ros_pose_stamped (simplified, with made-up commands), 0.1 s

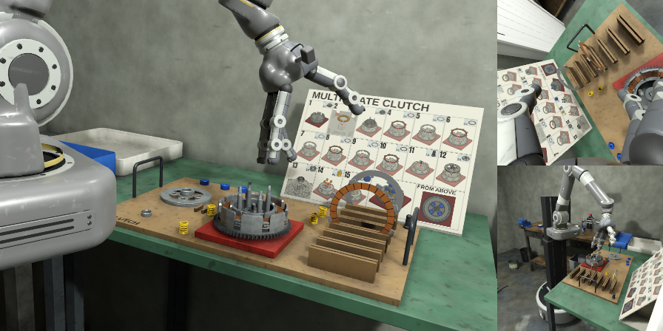R 613 -9 221, 41 -41 -81, -81 24 -53, 143, tips 0 -85 176, 30 124 157, 0 82 178, -30 124 157. Camera -69 -545 360, 66 71 -25, 74 -66 7
pose: {position: {x: 0.6128, y: -0.0087, z: 0.2211}, orientation: {x: -0.536, y: 0.787, z: -0.301, w: 0.056}}
gripper: {position: 0.1432}
thumb: {thumb_x: 0.0000, thumb_y: -0.0847, thumb_z: 0.1760}
index: {index_x: 0.0303, index_y: 0.1241, index_z: 0.1571}
middle: {middle_x: 0.0000, middle_y: 0.0818, middle_z: 0.1780}
ring: {ring_x: -0.0303, ring_y: 0.1243, ring_z: 0.1571}

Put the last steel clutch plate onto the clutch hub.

pose: {position: {x: 0.6488, y: -0.0226, z: 0.2133}, orientation: {x: -0.460, y: 0.854, z: -0.207, w: 0.126}}
gripper: {position: 0.1429}
thumb: {thumb_x: 0.0000, thumb_y: -0.0846, thumb_z: 0.1760}
index: {index_x: 0.0303, index_y: 0.1236, index_z: 0.1576}
middle: {middle_x: 0.0000, middle_y: 0.0817, middle_z: 0.1781}
ring: {ring_x: -0.0303, ring_y: 0.1244, ring_z: 0.1570}
